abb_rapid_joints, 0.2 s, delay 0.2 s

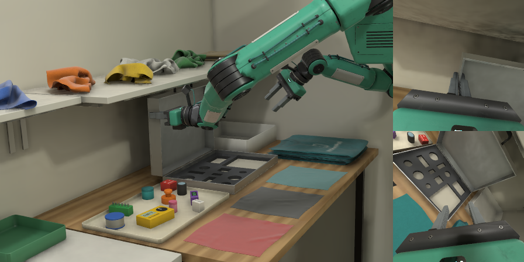R joints -10 36 -26 138 -5 -76 -12, 437 -233 249, 72 -2 -70, 58 -54 61, 49. L joints 58 18 -97 72 -40 -58 117, 777 38 245, 99 -13 -4, -13 -99 0, 4. Torso joints 841. Base. Camera -29 1687 585, 36 -91 -21, -93 -36 -4
T_ROB_R: MoveAbsJ [-10.3,36.1,-26.5,138.4,-5.4,-75.8,-12.4], vmax, fine, tool0;
T_ROB_R: g_MoveTo 48.8;
T_ROB_L: MoveAbsJ [57.9,17.7,-97.0,72.5,-39.8,-57.5,117.2], vmax, fine, tool0;
T_ROB_L: g_MoveTo 3.9;
Set_torso [841.4];
Set_base [0.0,0.0,0.0];

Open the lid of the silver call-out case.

T_ROB_R: MoveAbsJ [-10.4,36.1,-26.5,138.4,-5.4,-75.7,-12.3], vmax, fine, tool0;
T_ROB_L: MoveAbsJ [57.5,16.2,-96.6,69.4,-41.7,-57.2,119.1], vmax, fine, tool0;
T_ROB_L: g_MoveTo 4.4;
